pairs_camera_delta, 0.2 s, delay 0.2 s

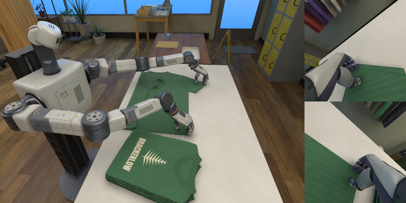R 165 148 950, 4 80 60, 99 6 -14, 31, tips 15 24 124, 21 70 125, 4 70 125, -12 70 122, -27 73 109. L 357 -137 1316, 4 80 60, -100 0 7, 31, tips 15 -24 124, 21 -69 125, 4 -70 125, -12 -71 122, -28 -73 109. Base. Camera 711, -3 -80 -60

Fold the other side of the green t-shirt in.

R: position x=+0 y=+5 z=+4 rotation rx=+0.0 ry=-0.1 rz=+0.1 grip=+2 thumb thumb_x=+0 thumb_y=-2 thumb_z=+0 index index_x=+0 index_y=-1 index_z=+0 ring ring_x=+0 ring_y=+0 ring_z=+0 little little_x=+0 little_y=+0 little_z=+0 | L: position x=+0 y=+5 z=+4 rotation rx=+0.0 ry=-0.1 rz=+0.1 grip=+1 thumb thumb_x=+0 thumb_y=+1 thumb_z=+0 index index_x=-1 index_y=+0 index_z=+0 middle middle_x=+0 middle_y=-1 middle_z=+0 ring ring_x=+0 ring_y=-1 ring_z=+0 little little_x=+0 little_y=+0 little_z=+0 | base forward=+0 left=+0 turn_left=+0.0
